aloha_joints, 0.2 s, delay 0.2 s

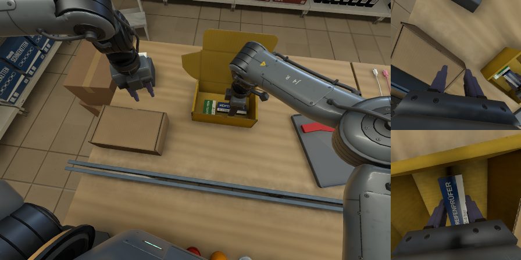R joints 101 -1 -121 63 -66 24 54, 578 -17 879, 1 0 -100, -98 -21 -1, 44. L joints 135 49 -125 117 -78 26 11, 430 279 1040, -1 -1 -100, 64 -77 0, 40. Torso joints 358. Base. Camera 212 19 1465, 34 12 -93, 34 -94 0
[2.358, 0.853, -2.190, 2.041, -1.355, 0.454, 0.200, 0.43, 1.767, -0.022, -2.116, 1.100, -1.153, 0.413, 0.946, 0.47, 0.358, 0.000, 0.000, 0.000]

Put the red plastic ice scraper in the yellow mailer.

[2.358, 0.853, -2.190, 2.041, -1.355, 0.454, 0.200, 0.43, 1.766, -0.024, -2.117, 1.096, -1.154, 0.415, 0.943, 0.62, 0.358, 0.000, 0.000, 0.000]
